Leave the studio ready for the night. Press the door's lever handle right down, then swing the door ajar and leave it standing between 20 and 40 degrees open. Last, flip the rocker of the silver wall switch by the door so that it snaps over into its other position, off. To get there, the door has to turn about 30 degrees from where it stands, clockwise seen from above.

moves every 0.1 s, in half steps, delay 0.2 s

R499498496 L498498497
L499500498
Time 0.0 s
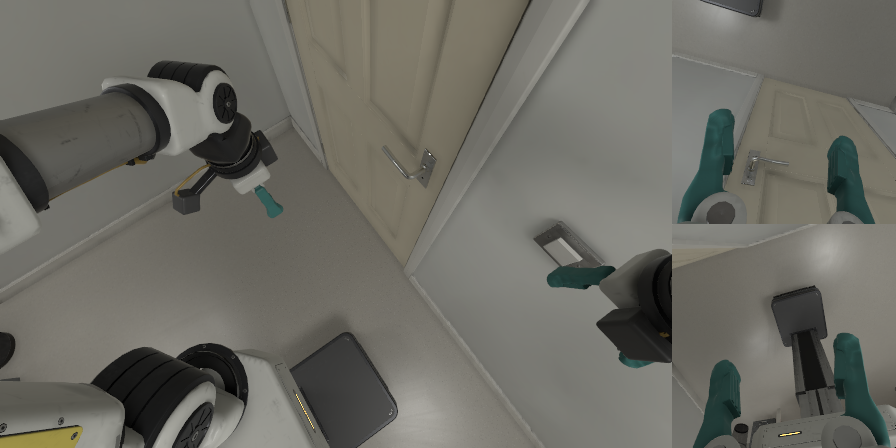C569 R560587251500600500555500416072e543542174 L464607300500600500445500584072e448517233

L502504509503504500500
L506512525508512501500
L512522543514520502500
L520532560517526502500
L529542576521534502500
L539554588527542502500
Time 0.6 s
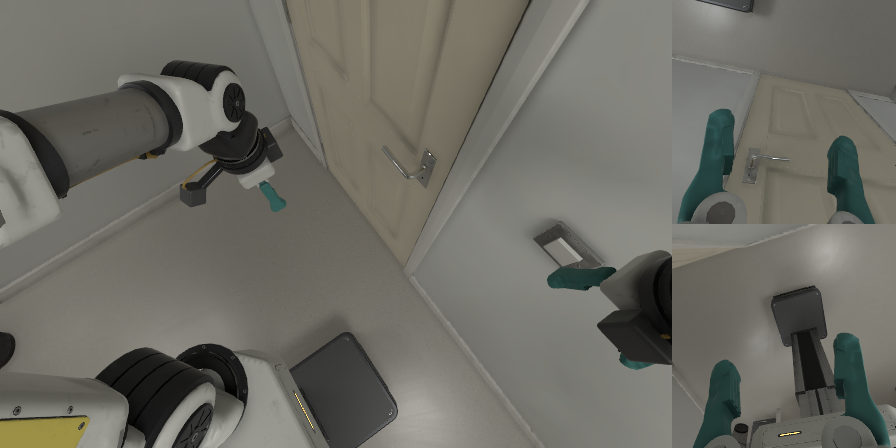C569 R560587251500600500555500416072e543542174 L466611307499600506454494589072e451519240

L549566598531550502500e524532585
L560576600534556499500
R498498497 L572586599536558495500
L581592591540560493500
L587596579543560490500
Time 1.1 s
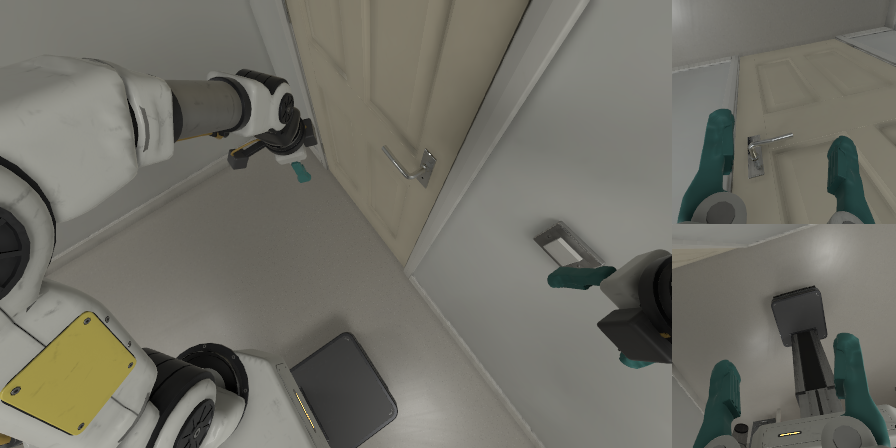C569 R560587251500600500555500416072e543542174 L480631334507595531498470595072e457528263

L593598567546558488500
L594596552548552484500e510600583
L590588537550544483500e505608574
L579580525550536483500e500612563
L566570515550528483500e496614551
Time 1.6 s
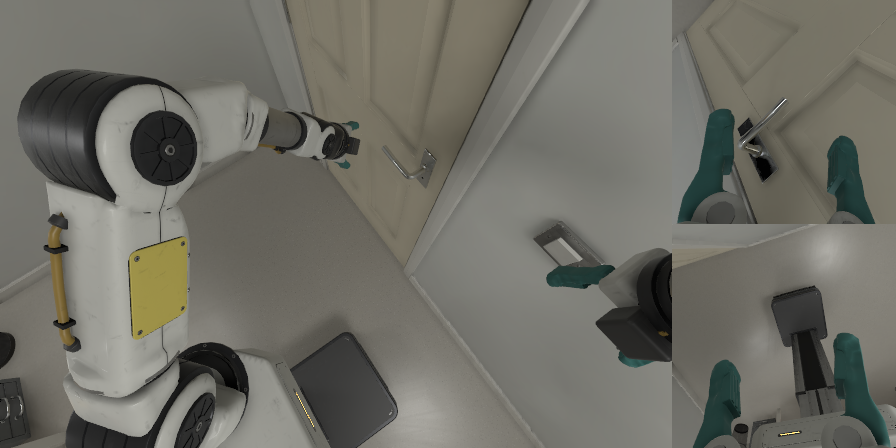C569 R560587251500600500555500416072e543541174 L501654350533579551532440573072e460552285

L553560507547520482500e492612539
L540550500545512484500e489608528
L526540495540506487500e490594517
L516532491536502491500e493584510
L507524490530498493500e495570504
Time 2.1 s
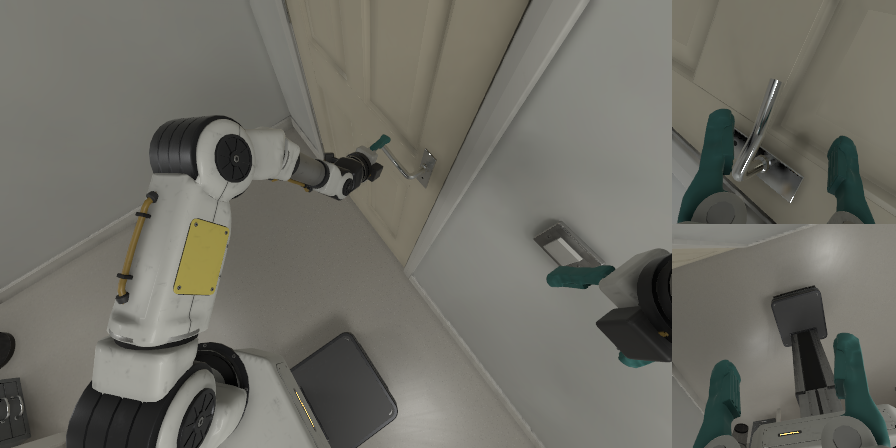C569 R560587251500600500555500416072e543541174 L516671354553550569533413537072e459578294

L503516490524496495500e496556501
L498510491515496496500e497536500
L498504494e497520500
hold
L500496497503500500500
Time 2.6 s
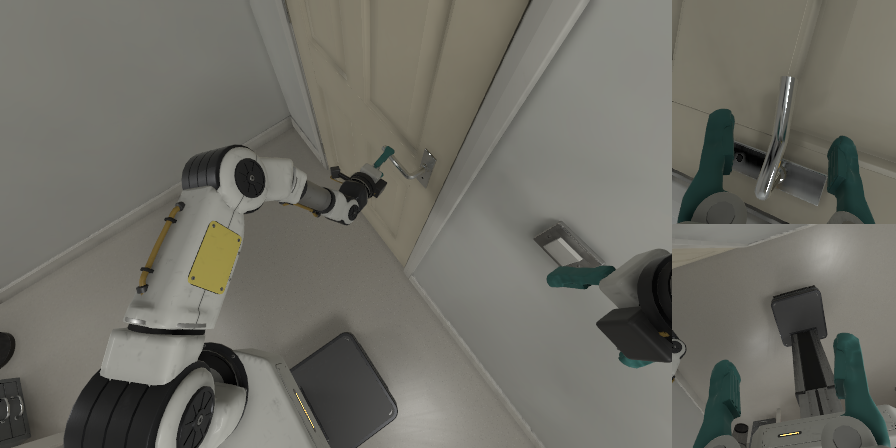C569 R560588251500600500555500416072e543541174 L518676353554533578529406520072e457589294

L500498497
hold
L500498497500500500478
L510502510
L522510529500500500460
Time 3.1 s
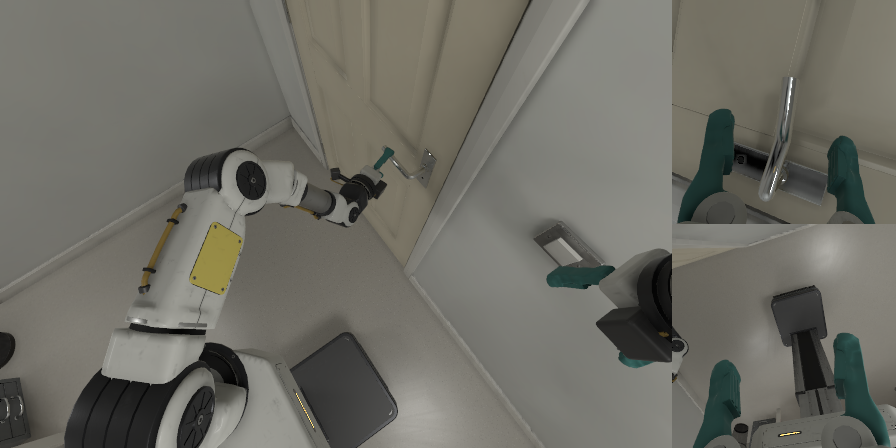C569 R560587251500600500555500416072e543541174 L518676353554532578529406519072e458590294

L525512534500500500463
L520508527
L511502514
hold
L500498497
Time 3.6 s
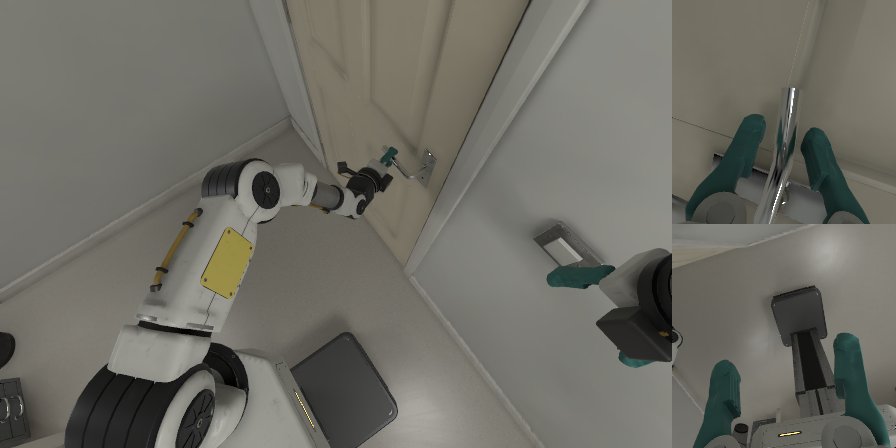C569 R560588251500600500555500416072e543541174 L523679360554532578529406519029e462596293

L500498497500500500471
L500498497
hold
hold
hold
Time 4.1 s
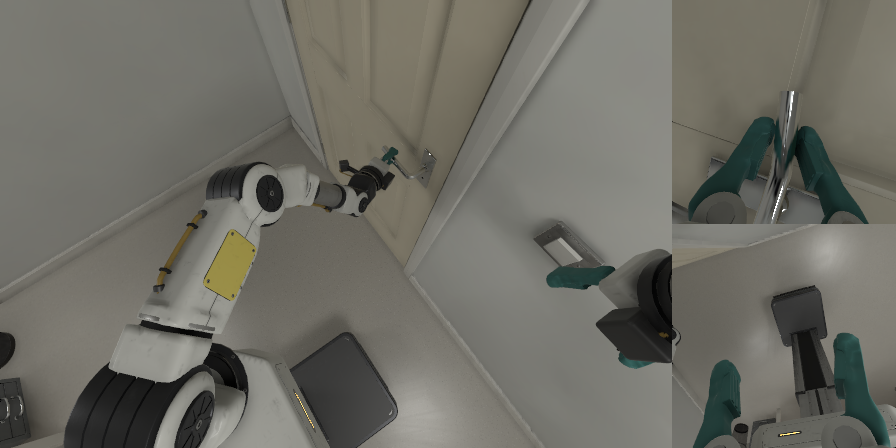C569 R560587251500600500555500416072e543541174 L523679360554532578529406519015e462596293

L499502496495500496500
L499508496486500491500
L501518494476500485500
L502524493470500480500
L503526490466500478500e474522499
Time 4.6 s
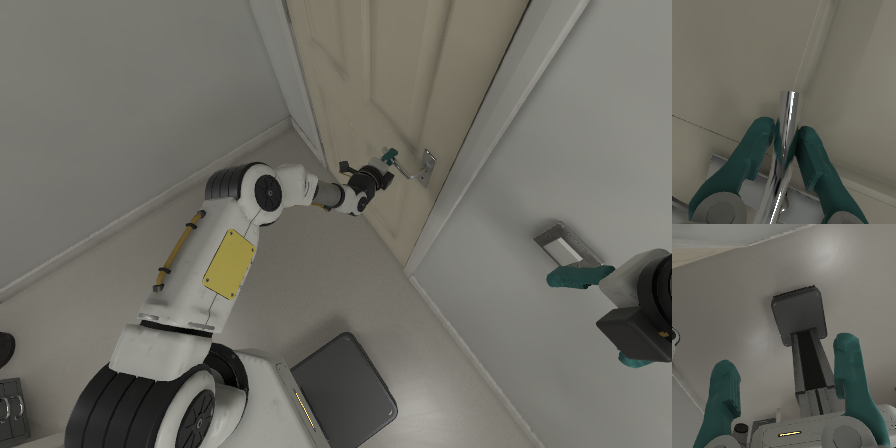C569 R560587251500600500555500416072e543541174 L523681360556535575523407527015e461597293

L503526490466500478500
L503526488466500478500
L506526485466500478500
L508524484466500478500
L508524481466500478500
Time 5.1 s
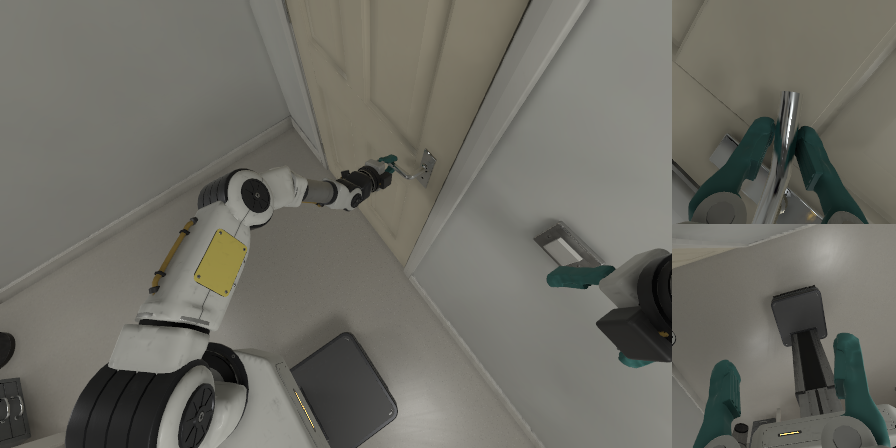C569 R560587251500600500555500416072e543541174 L525689357565545561504418557015e455603292

L507520482470500480500
L505514486476500485500
L496506488
L485502486497502500500
L468500477501506502500e469492506
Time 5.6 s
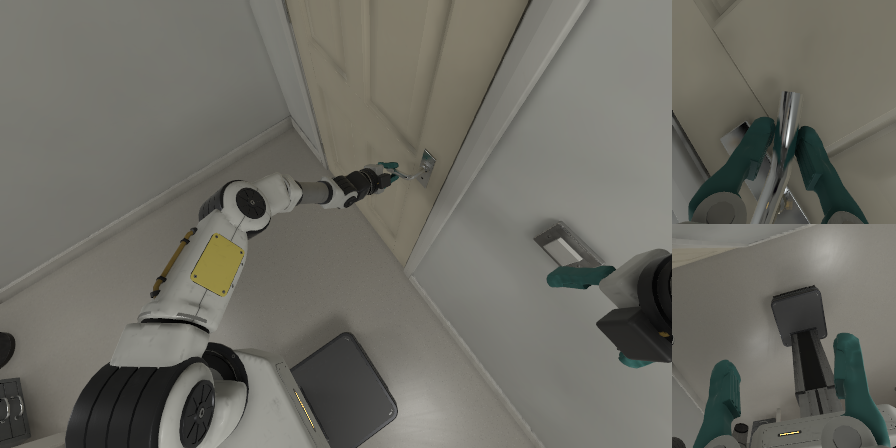C569 R560587251500600500555500416072e543541174 L525692355571547552494430571015e452609291

L454500472504510502500e458488504
L438494471513512508500e448480504
L424486472525514514500
L411482472532516516500
L404480472534518515500
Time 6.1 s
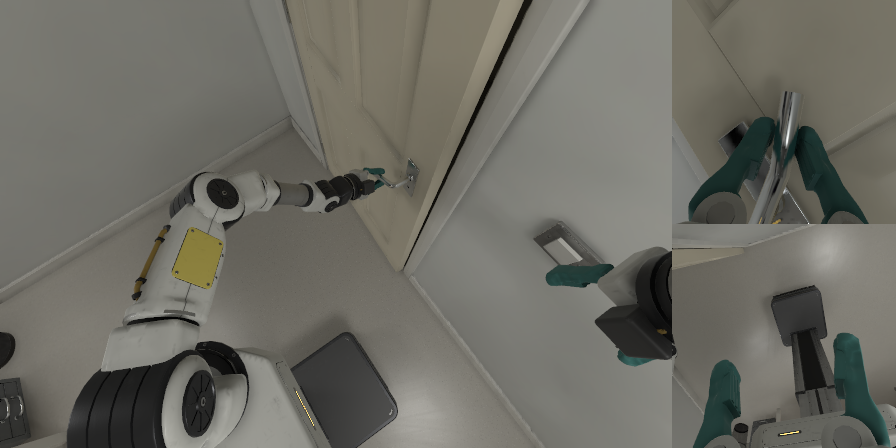C569 R560587252500600500555500416072e543541173 L511691349573547550504425566015e439602293

L401480475534518515500e442472493
L402480476535518514500
L402478479537518512500
L400478480537518512500
L397476483538520511500
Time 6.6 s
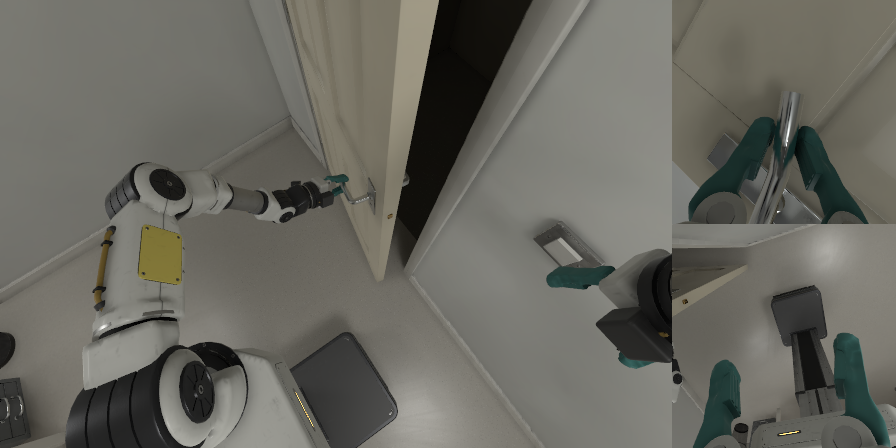C569 R560587251500600500555500416072e543541173 L486685344576542550522411540015e424593291

L398476484537518510500e456490481
L399482486530518507500e461498482
L403488488521516504500e471502484
L411494492512516503500e482506489
L422498493506514501500e486514491
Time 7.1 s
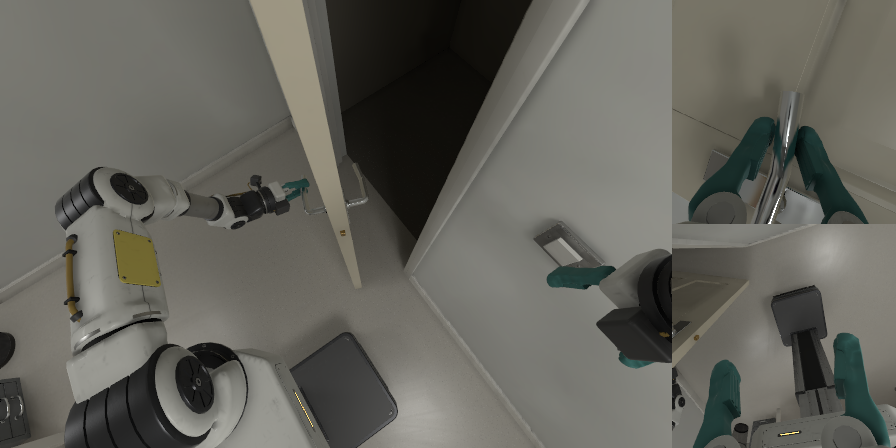C569 R560587251500600500555500416072e543542174 L460680340581534547533406513015e414589287

L438498497504512499500
L450500497503510500500
L463498498
L474500499503504500500
L486500498
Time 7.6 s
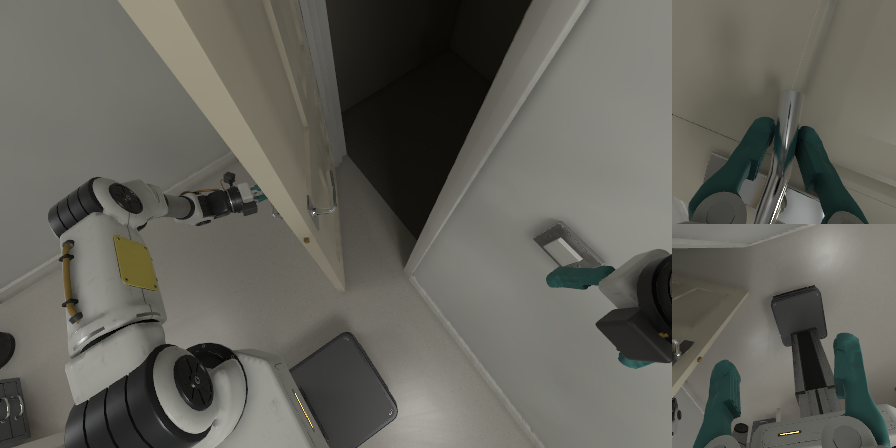C569 R560587251500600500555500416072e543542174 L444680339585534540533406508015e411592285

hold
hold
R504518505509500488482 L502498499503502500540
R508540514515500476464 L500498500503502500540
R512556519518500471500 L499498498503500500540
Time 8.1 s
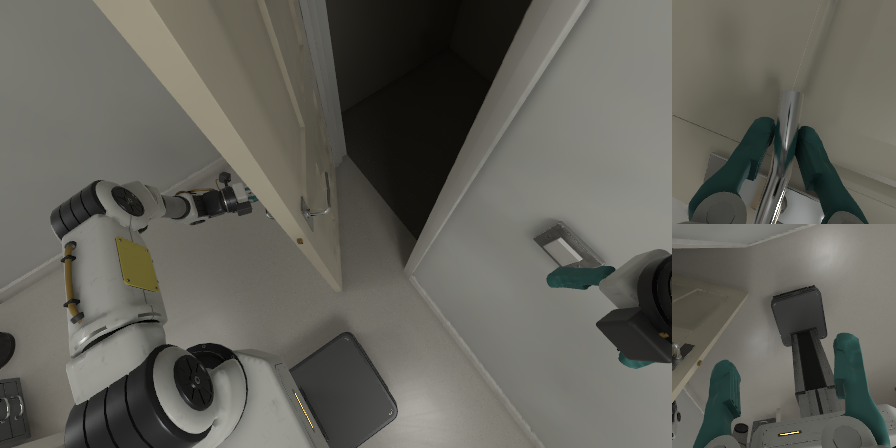C569 R560589252503600502555500416072e543542173 L443680339586534539533406507015e411592285

R513560520520500470460 L499498498503500500540
R515564524521500472460 L500498497503500500540
R515564524521500472466 L500496497501500502525
R518566524522500469500
R518564524522500469500 L498496497
